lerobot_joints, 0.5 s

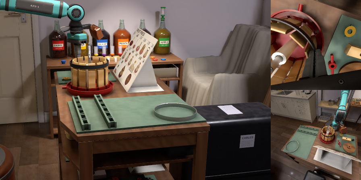R joints 9 -1 101 -2 78 -29, 645 -98 159, 2 -4 -100, -35 94 -4, 2. Camera 155 -1996 594, 37 88 -30, 92 -39 1
{"j1.pos": 8.8, "j2.pos": -0.9, "j3.pos": 100.9, "j4.pos": -2.1, "j5.pos": 78.4, "j6.pos": -28.6, "grip.pos": 1}

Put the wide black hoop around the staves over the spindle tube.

{"j1.pos": 8.6, "j2.pos": -0.9, "j3.pos": 102.0, "j4.pos": -2.5, "j5.pos": 77.1, "j6.pos": -28.4, "grip.pos": 0}
